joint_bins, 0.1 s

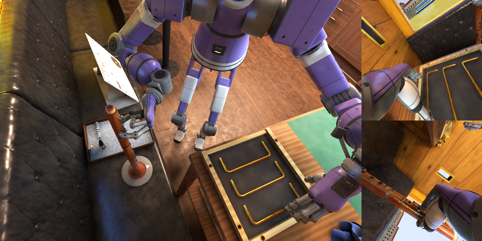R joints 36 45 -44 135 -49 -65 -12, 490 -209 462, 75 -67 -1, 67 75 1, 22, tips 10 27 124, 16 64 125, 4 64 125, -10 43 56. L joints 49 56 0 108 70 -82 -11, 500 340 447, -1 1 -100, -88 48 1, 96, tips 15 12 123, 21 -106 124, 4 -106 125, -13 -107 122. Torso joints 369. Base. Camera 679 -9 936, -51 -7 -86, -29 95 9

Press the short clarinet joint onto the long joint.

128 128 128 128 128 128 128 20 128 128 128 128 128 128 128 128 128 128 128 128 128 128 128 128 128 128 128 255 128 128 128 128 128 128 128 128 128 128 128 128 128 128 128 128
